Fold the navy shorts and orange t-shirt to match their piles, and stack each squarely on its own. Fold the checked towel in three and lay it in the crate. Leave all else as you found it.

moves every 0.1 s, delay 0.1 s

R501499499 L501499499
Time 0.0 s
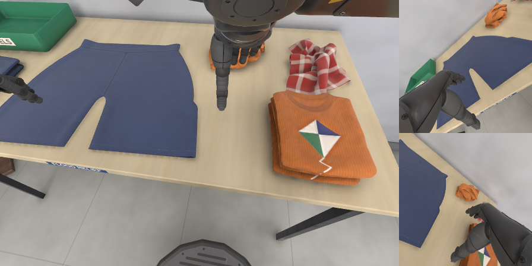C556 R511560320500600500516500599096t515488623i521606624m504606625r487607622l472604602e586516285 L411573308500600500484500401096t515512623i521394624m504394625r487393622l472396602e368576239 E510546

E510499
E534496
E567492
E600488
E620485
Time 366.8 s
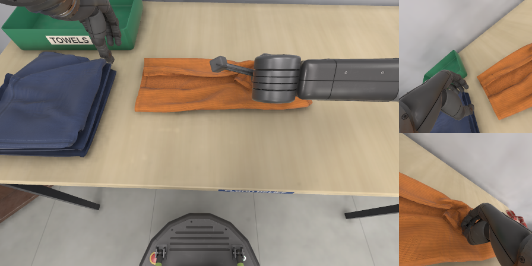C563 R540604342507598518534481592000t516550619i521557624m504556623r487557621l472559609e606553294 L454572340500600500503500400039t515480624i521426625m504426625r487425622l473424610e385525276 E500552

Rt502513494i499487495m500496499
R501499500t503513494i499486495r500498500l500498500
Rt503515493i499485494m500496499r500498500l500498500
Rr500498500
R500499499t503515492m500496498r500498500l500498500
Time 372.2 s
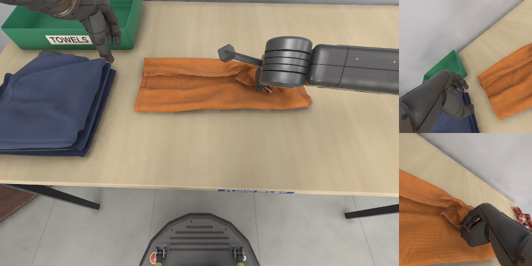C563 R542605342503600507534493594002t516543620i520558623m504562623r487560622l472562609e608552292 L454572340500600500503500400039t515480624i521426625m504426625r487425622l473424610e385524276 E500552

R501499500t501514494i500490497m500496499r500498500l500498500
Rt502516493i500489496m500496499
R501499501t502516493i499488496m500496500r500498500l500498500
Rt502517492i499487495r500498500l500498500
Ri499486495m501497500r500498500l500498500
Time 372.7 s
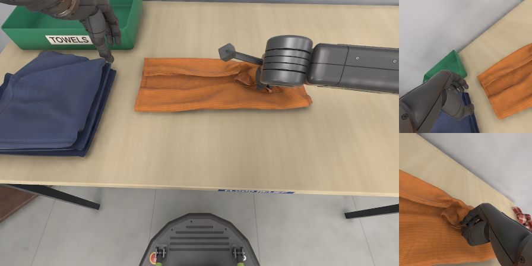C563 R542605343503600507534493594000t516545620i521559624m504557623r487558622l472560609e608552292 L454572340500600500503500400039t515480624i521426625m504426625r487425622l473424610e385524276 E500552

R500500500t502518492i500485495m501497499r500497500l500498500
R501500500i500484495m500497499
R501500500t503518491m500496499l500498500
Rt502519491i499483494r500498500l500498500
Rm500495498l500498500
Rt503520490i498483493r500498500
Ri498482493l501498500
Rm501496499
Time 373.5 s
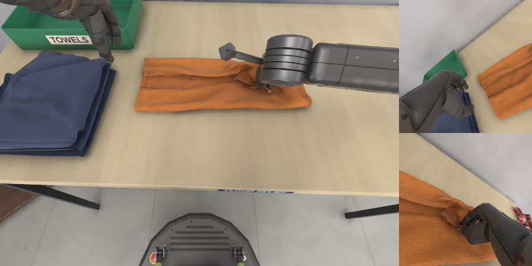C563 R542605343502600507534493594000t516546621i521559625m504554623r487553622l472555609e608552292 L454572340500600500503500400039t515480624i521426625m504426625r487425622l473424610e385524276 E500552

Rt503520490
Rr500499500
Rt503521489m500496498
R501498500i500481493m500495498
R501496500
R501493500l500499500
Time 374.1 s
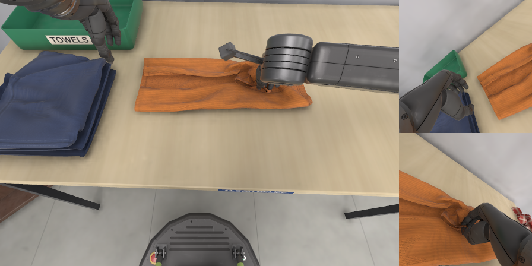C563 R542605343503600507534493594000t516546621i521558626m504554624r487552622l473554609e608552292 L454572340500600500503500400039t515480624i521426625m504426625r487425622l473424610e385524276 E500552

R500491501t503522489r500499500
R500489501500499500500
R500489501500497500500
R501490502500497500500i497481492m500494498r500499500l500499500
R501490502500497500500
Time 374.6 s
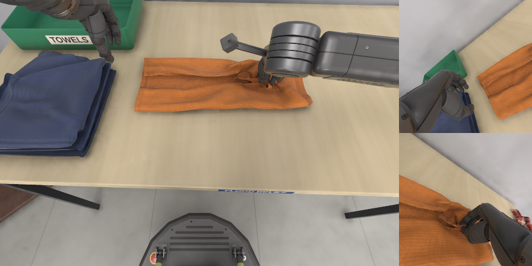C563 R542600344502600507532493595000t516547621i522558626m504554624r487551622l473553609e609550292 L454572340500600500503500400039t515480624i521426625m504426625r487425622l473424610e385524276 E500552

R501491502500497500500
R501492502i500480492
R501494501500498500500t505521489
R501495501e501495499
Rt505522489r500499500
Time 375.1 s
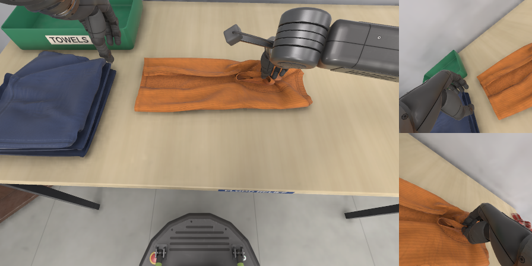C563 R543597345502600506528493596000t514547621i517558626m503553624r487550622l473552609e610549291 L454572340500600500503500400039t515480624i521426625m504426625r487425622l473424610e385524276 E500552

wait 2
R500499499m501494497l500499500
hold
R500497499
R501492501500498500500
R501485503499496500500
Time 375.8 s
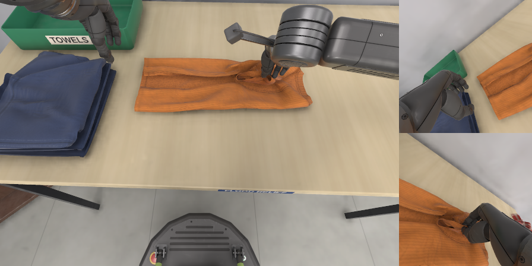C563 R543596345502600506527493596000t514547622i517558626m503553624r487549622l473551609e610548291 L454572340500600500503500400039t515480624i521426625m504426625r487425622l473424610e385524276 E500552

R502479506499495501500
R502477509498494501500
R502477511498493501500
R502478513498492500500
R503480516499491500500
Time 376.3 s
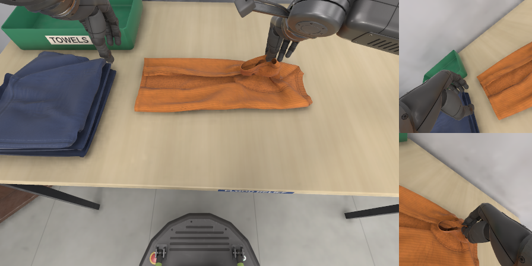C563 R544586350500600504517496599000t514547622i517558626m503553624r487549622l473551609e611544290 L454572340500600500503500400039t515480624i521426625m504426625r487425622l473424610e385524276 E500552

R502483519499491500500e499492500
R503486520499491500500
R503487522499491500500
R503491523499491500500
R502495523499491500500
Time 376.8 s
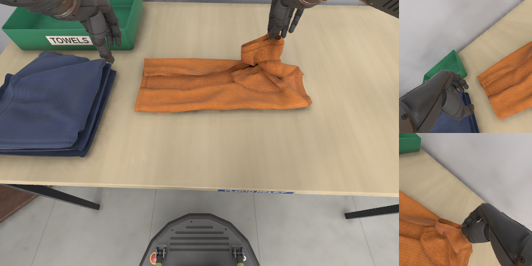C563 R545578361500600501500499600000t515548622i517558626m503553624r487549622l473551609e610541290 L454573340500600500503500400039t515480624i521426625m504426625r487425622l473424610e385525276 E500552

R502498523500491500500
R503499524500492500500
R504500525501492500500
R503500525501492501500
R503500524501492501500
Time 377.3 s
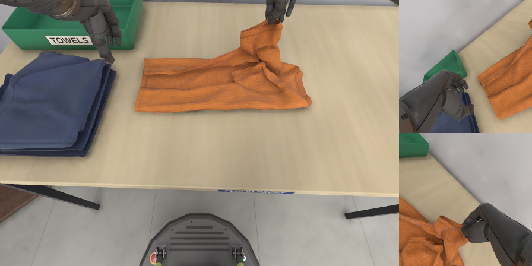C563 R546578375500600500484500599000t515548621i517558626m503553624r487549622l473551609e606542294 L454573340500600500503500400039t515480624i521426625m504426625r487425622l473424610e385525276 E500552

R503501524500492500500e487500508
R503503523500492500500
R503505523501492500500
R503510521501493500500
R503513519501493500500
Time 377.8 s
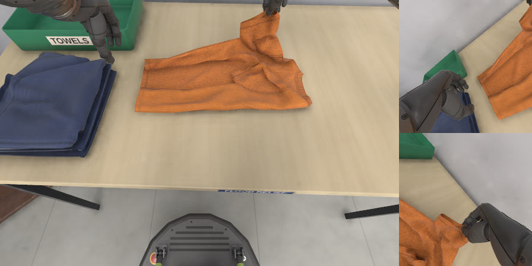C563 R548581388500600500470500595000t515548621i517558626m503553624r487549622l473551609e599544299 L454573340500600500503500400039t515480624i521426625m504426625r487425622l473424610e385525276 E500552

R503514518500493500500
R503515517500493500500
R502517517501493500500
R502518516501494500500
R502516512500495499500
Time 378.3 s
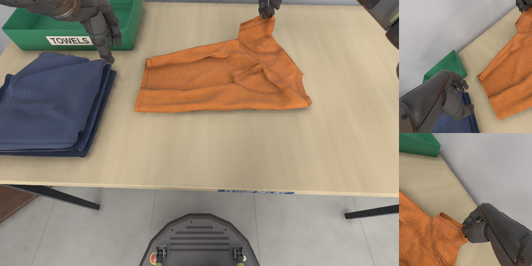C563 R549590398499600500458500591000t515549621i517558626m503553624r487549622l473551609e590549303 L454573340500600500503500400039t515480624i521426625m504426625r487425622l473424610e385525276 E500552

R502513509500496499500
R502509506501497500500
R501505503
Ri503478491
hold
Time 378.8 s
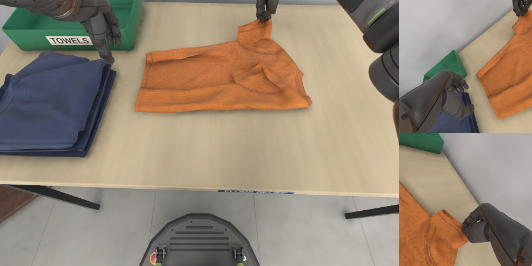C563 R550595402500600500453500588000t516549621i517559627m504552624r487549622l473551609e582552306 L454573340500600500503500400039t515480624i521426625m504426625r487425622l473424610e385525276 E500552

hold
hold
hold
hold
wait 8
L508499501500500499500
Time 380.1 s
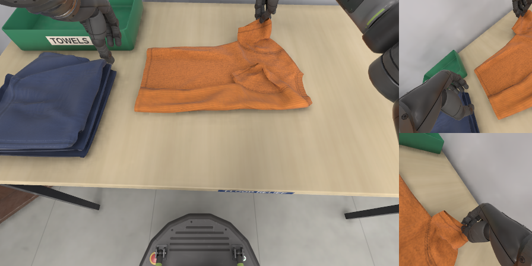C563 R550595402500600500453500588000t516550621i521558626m504552624r487549622l473551609e582552306 L454573340500600500503500400039t515480624i521426625m504426625r487425622l473424610e385525276 E500552

L517499504500499498500t501499500r500501500
L528500507500499498500i500501500m500501500
L535501509501498497500m501500500l500501500
L539502509501498496500t500496500i500503500m500501500r500501500
L539503508500498496500t500499500i500502500m500502500r500501500e530496523
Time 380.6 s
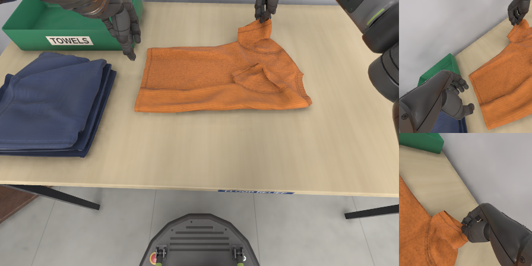C563 R550595402500600500453500588000t516550621i521558626m504552624r487549622l473551609e582552306 L467573343504600500505500400038t515479624i521427625m504426625r487426622l473424610e392523283 E500552

R500499498 L539504508500499496500t500496500i500502500e529497521
L539505509501499496500t500501500m500502500r500501500l500501500e529499520
L538505509501498496500r500501500
L538506508501498496500t500501500r500502500l500501500
L538508507500498496500m500501500l500501500
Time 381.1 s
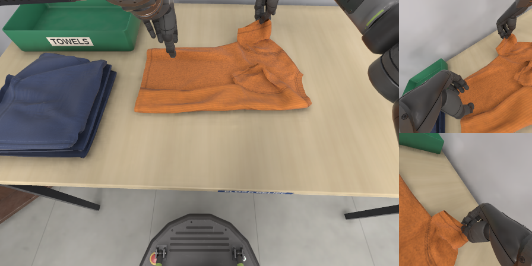C562 R549596402500600500453500588000t516550621i521558626m504552624r487549622l473551609e582552306 L487577349511599501508500400034t515478624i521429625m504429625r487428622l472425610e408523294 E500552

L538507508501498496500t500499500i500501500l500502500
L538507508501498496500t500496500i500502500e533505514
L537508507500498496500t500499500i500501500m500501500r500501500e532505512
L536510507500498496500t500497500i500502500m500501500e533507511
L536512507500498497500t499500500i500501500m500501500l500501500
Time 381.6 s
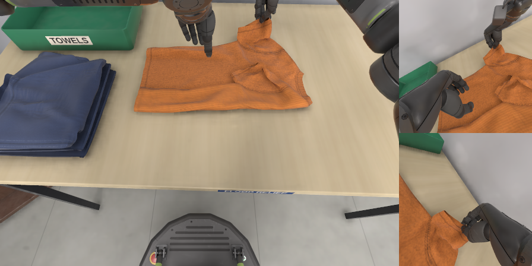C563 R549595401500600500453500588000t516550621i521558627m504552624r487549622l473551609e582552306 L507581353518598501511499401030t515476624i521430625m504430625r487429622l472427610e424525302 E500552

L536513506500499497500
L535516505500499497500t500501500r500501500
L534517506500498497500m500501500
L533517506500498497500m500499500l500501500e533514504
L530516504500498497500t500495500i500502500m500501500e532514503
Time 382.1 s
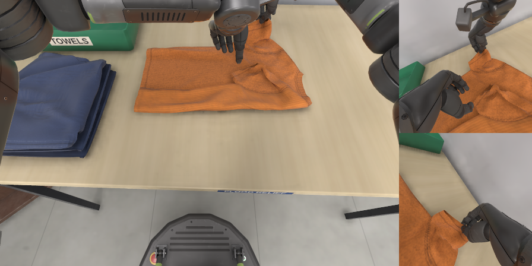C563 R549596402500600500453500588000t516550621i521558626m504552624r487549622l473551609e582552306 L527590357523597501514498401030t515476624i521431625m504431625r487431622l472428610e442532307 E500552

L525514503500498497500t500499500i500501500e524518502
L518511502t500496500i500502500e518520502
L512507501t500502500i500499500e513516501
L506503500
hold
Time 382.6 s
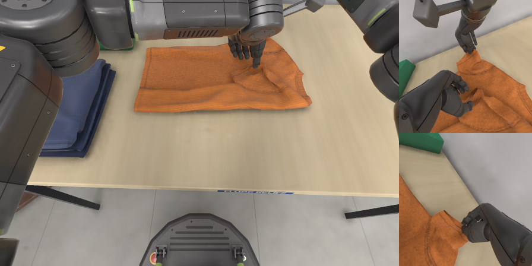C563 R549595401500600500453500588000t516550621i521558626m504552624r487549622l473551609e582552305 L538596359525597501516497401026t515473624i521432625m504431625r487431622l472429610e454540308 E500552

hold
hold
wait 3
L498498499
hold
hold
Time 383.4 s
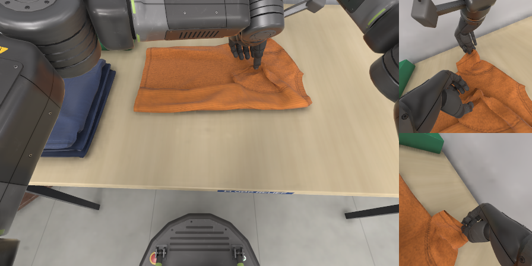C563 R549595401500600500453500588000t516550621i521558626m504552624r487549622l473551609e582552306 L538596359526597501516497401028t515475624i521432625m504431625r487431622l472429610e454540308 E500552

hold
L502500502499497502500
L506501504499495505500e524508498
L508502503498495507500e529513497
L507504502498495508500e528515495
L504506502499494507500e527513495
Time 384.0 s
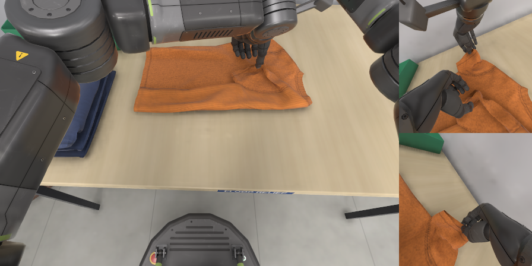C563 R549595401500600500453500588000t516550621i521558626m504552624r487549622l473551609e582552306 L540597360520598500521496402028t515475624i521431625m504431625r487431622l472429610e461542307 E500552

L503507501499495507500e523511493
L501507500499496506500e520511494
L500507499499497504500e516511496
L500509499500498502500e509511497
L499509500e503511498
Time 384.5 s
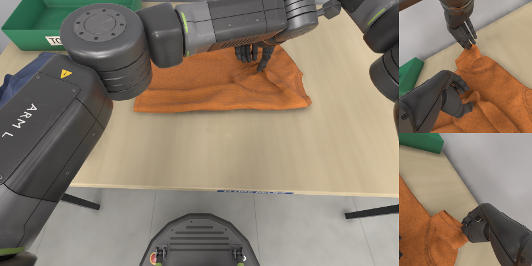C563 R549595401500600500453500588000t516550621i521558626m504552624r487549622l473551609e582552306 L541601361508600499530496405028t515475624i521431625m504431625r487431622l472429610e471548304 E500552

R499498499 L499508499
L499507499
L499504499
hold
hold
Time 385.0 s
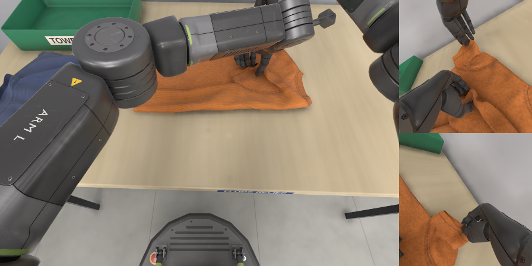C563 R549595402500600500453500588000t516550621i521558626m504552624r487549622l473551609e582552306 L541606362508600499531497405028t515475624i521431625m504431625r487431622l472429610e472552304 E500552

L499499498t500498500i500502500m500502500r500502500l500502500
Lt501493499i500503500r500506500l500506500
L499499497t501483496i500509498m500504499
Lt503473491i500514496m500507498r500505500l500505500
L500498498t503473489i499515495m500508497r500504500l500503500
L500498498t502482492m500507498l500503500
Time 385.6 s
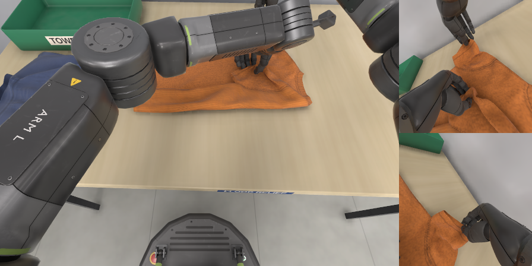C563 R549595402500600500453500588000t516550621i521558626m504552624r487549622l473551609e582552306 L541606361508600499531497405007t516460621i521440624m504436624r487436622l472435610e472552304 E500552

L500498497i499511497m500505499r500503500l500503500
Lt502487494r500503500l500503500
L499499497t502486494i500513496m500504499r500503500l500503500
Lt502485493i500514495m500505499r500503500l501503500
L499499497t502484493r500503500l501503500
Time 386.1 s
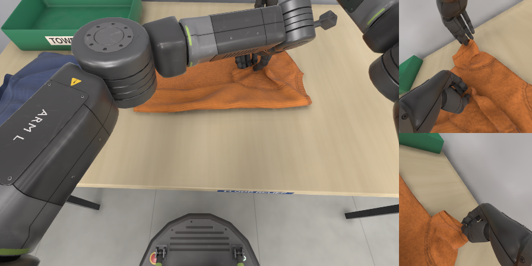C563 R549595402500600500453500588000t516550621i521558626m504552624r487549622l473551609e582552306 L541606360508600499531497405000t516454620i521440624m504442623r487442622l472440610e472552304 E500552

Li499515495
L500498498t502484492i499516494m501504498r500502500l500502500
L500498498t502483492m501505498r500502500
Li500517494l500502500
hold
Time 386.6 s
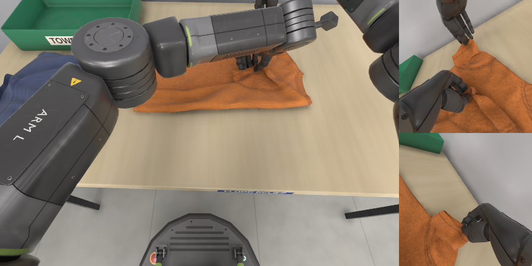C563 R549595402500600500453500588000t516550621i521558626m504552624r487549622l473551609e582552306 L542606360508600499531497405000t516454620i520440625m504444623r487445622l473443610e472552304 E500552

Lr500501500
Lt502482491i499518493m500506498r500501500
hold
Lr500501500l500501500
Lt501481491
Lr500501500
L499497498i497518493
L499495498i497519493m500505498r500501500l500501500
L499492498
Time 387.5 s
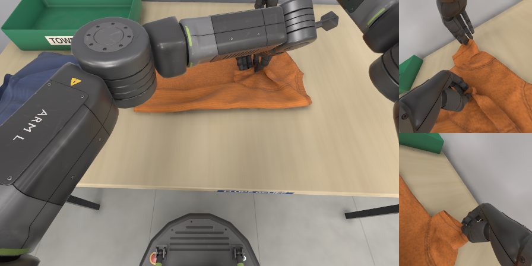C563 R549595402500600500453500588000t516550621i521558626m504552624r487549622l473551609e582552306 L542605359508600499531497405000t517453621i522440626m504445624r487447622l473445610e472552304 E500552

L499489497t502481490
L498488496500502499500t502480490m501505498r500501500
L498488495500503498500i499520493
L498489496501503498500l500501500
L499489495501503498500i499520492m500506497
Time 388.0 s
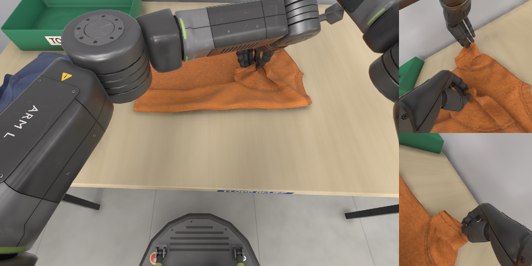C563 R549595402500600500453500588000t516550621i521558626m504552624r487549622l473551609e582552306 L541601358509600499528496404000t517454621i521440626m504446624r487448622l473446610e470550305 E500552

L499489495500502498500t502479489i498520492r500501500
L499491495500502498500l500501500
L499493495
L499495496500501499500
L499496498500501499500
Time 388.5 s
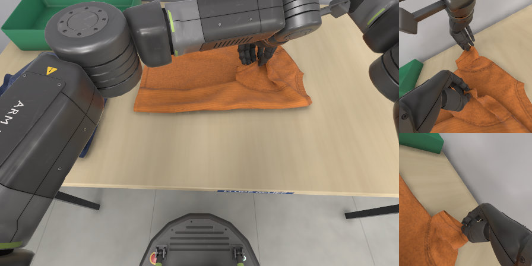C563 R549595402500600500453500588000t516550621i521558626m504552624r487549622l473551609e582552306 L542596356512599499524497403000t517454621i522441626m504447623r487449622l472447610e466548306 E500552

hold
hold
hold
L499495496500501500500
L499491493500502499500
L499486489501504499500
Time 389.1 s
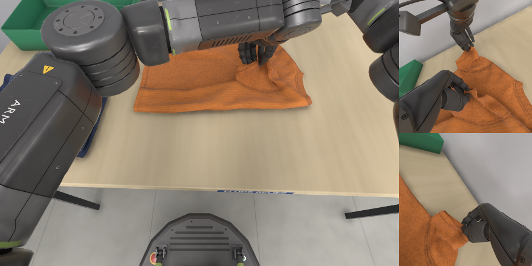C563 R549596402500600500453500588000t516550621i521558626m504552624r487549622l473551609e582552306 L542595356512599499523496403000t517454621i522441626m504447623r487449622l472448610e465547306 E500552

L499483486501506499500e491490502
L499482483500506499500e490489501
L499483483500506499500
L500483482500505499500
L500485481500505499500
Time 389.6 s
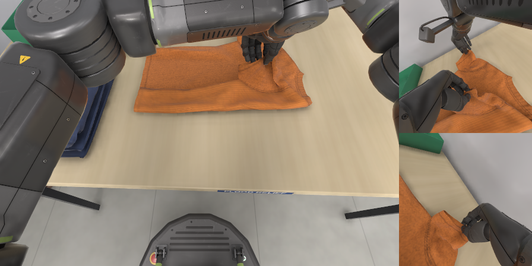C563 R549596402500600500453500588000t516550621i521558626m504552624r487549622l473551609e582552306 L542587348514599499513497401000t517454621i522441626m504447623r487449622l472448610e460543307 E500552

L500487480500505498500
L499487480500505498500e490487500
L499489479500505498500e492481499
L499491477500505499500
L500495477499505499500
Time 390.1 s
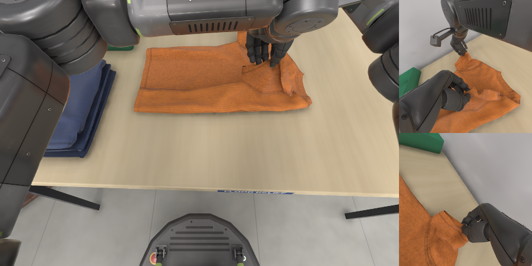C563 R549596402500600500453500588000t516550621i521558626m504552624r487549622l473551609e582552306 L542581339517599498505497400000t517454621i522441626m504447623r487449622l472448610e456537307 E500552

L500496477499506500500
L500497476500506500500
L499497476500506500500
L499498478500505500500e497497500
L499498481500505500500e497491499
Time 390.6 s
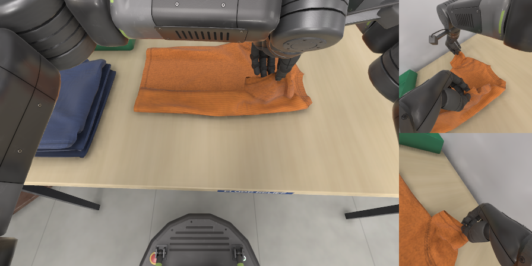C563 R549596402500600500453500588000t516550621i521558626m504552624r487549622l473551609e582552306 L543580327517598496495497400000t517454621i522441626m504447623r487449622l472448610e454536307 E500552

L500498486500504500500e498488498
L500498490e498490498
L499499494499501500500e499495499
Le499499500
hold
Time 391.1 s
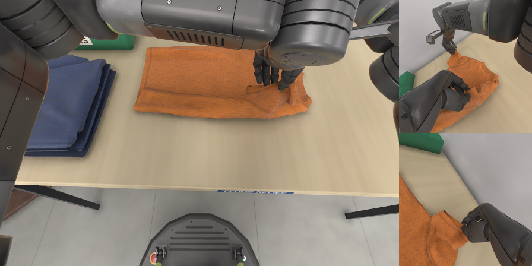C563 R549595402500600500453500588000t516550621i521558626m504552624r487549622l473551609e582552306 L543579320517598495489497401000t517454621i522441626m504447623r487449622l472448610e453531306 E500552

hold
hold
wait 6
L498499496501502500500
L497500493501504500500
L496502490500506500500
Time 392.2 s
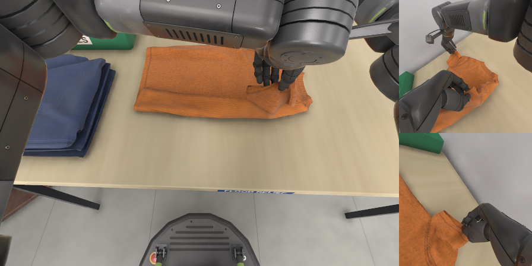C563 R549595401500600500453500588000t516550621i521558626m504552624r487549622l473551609e582552306 L543579320517598494488496401000t517454621i522441626m504447623r487449622l472448610e452531306 E500552

L495503488500507500500
L495504487500507500500
L495504486500507500500
L495505487500507500500
L495506488500507500500
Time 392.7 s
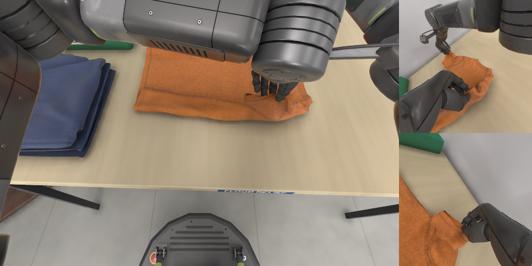C563 R549595401500600500453500588000t516550621i521558626m504552624r487549622l473551609e582552306 L541581314516598493476497403000t517454621i522441626m504447623r487449622l472448610e449532307 E500552

L495506489499506500500
L496505490499505500500
L497503492500504500500
L498502494
L499501497500501500500
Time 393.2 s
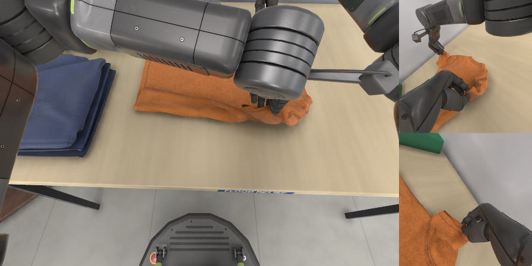C563 R549595401500600500453500588000t516550621i521558626m504552624r487549622l473551609e582552306 L539584309515598491466496406000t517454621i522441626m504447623r487449622l472448610e446535307 E500552

hold
L499499499
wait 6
L499496502500498499500
L499492506500496499500
L499488511500493500500e503491498
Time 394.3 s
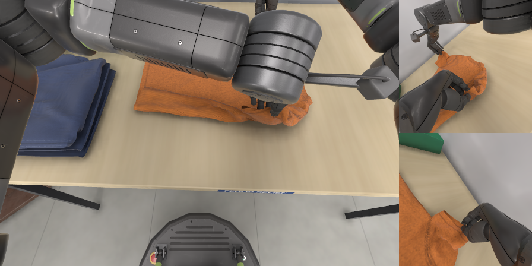C563 R549595401500600500453500588000t516550621i521558626m504552624r487549622l473551609e582552306 L539584309516598491467496406000t517454621i522441626m504447623r487449622l472448610e446535307 E500552

L500487514501491501500
L500489517501490500500
L500492519500490500500
L500494521499490501500
L501495520499490501500
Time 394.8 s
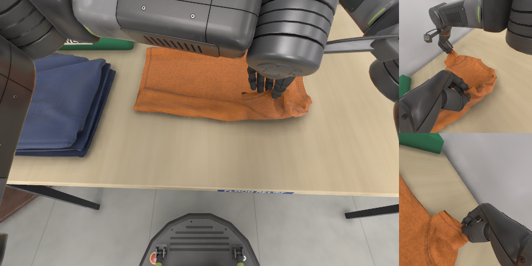C563 R549595402500600500453500588000t516550621i521558626m504552624r487549622l473551609e582552306 L539580317516598493482496402000t517454621i522441626m504447623r487449622l472448610e448532307 E500552

L501497520500490501500
L501498520500491501500
L500501521499491501500
L500504520499492501500e510500499
L501507519499492502500
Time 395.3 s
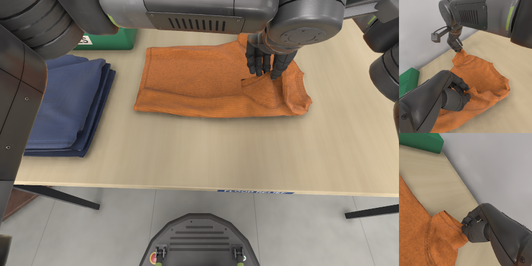C563 R549595401500600500453500588000t516550621i521558626m504552624r487549622l473551609e582552306 L540579329515599494499494400000t517454621i522441626m504447623r487449622l472448610e453532306 E500552

L501508519499492502500
L500511518498493501500
L500511518499494501500
L500512517499494501500
L500513515499495501500
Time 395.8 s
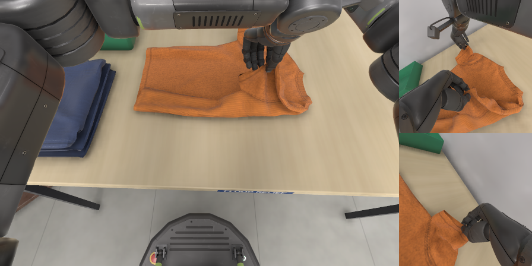C563 R549595402500600500453500588000t516550621i521558626m504552624r487549622l473551609e582552306 L541585339513599493513491401000t517454621i522441626m504447623r487449622l472448610e458534306 E500552

L500515514498495501500
L500516513498495501500
L500516512499495501500
L500517510499495501500
L500516508499495501500e512519499
